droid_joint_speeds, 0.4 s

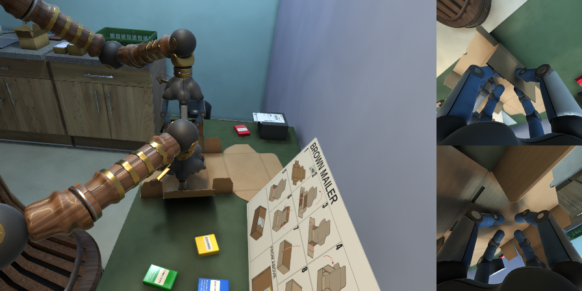R joints 47 46 -87 96 71 -73 -48, 650 -26 833, 0 55 -83, 0 83 55, 39, tips 0 -29 178, 30 0 179, 0 30 179, -30 0 179. L joints 35 50 -71 102 54 -108 -37, 662 100 933, 0 -8 -100, 0 100 -8, 39, tips 0 29 179, 30 0 179, 0 -30 179, -30 0 179. Torso joints 383. Base. Camera 631 -798 1453, 15 82 -55, 99 -13 6

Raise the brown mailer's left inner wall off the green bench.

[0.00, 0.00, 0.00, 0.01, 0.00, 0.00, 0.01, 0.72, 0.000, 0.000, 0.000, 0.000, 0.000, 0.000, 0.000, 0.000, 0.000, 0.000, 0.000, 0.000, -0.18, 0.32, -0.25, -0.09, 0.16, 0.03, 0.32, 0.81, 0.000, 0.000, 0.000, 0.000, 0.000, 0.000, 0.000, 0.000, 0.000, 0.000, 0.000, 0.000, -0.001, 0.000, 0.000, 0.002]
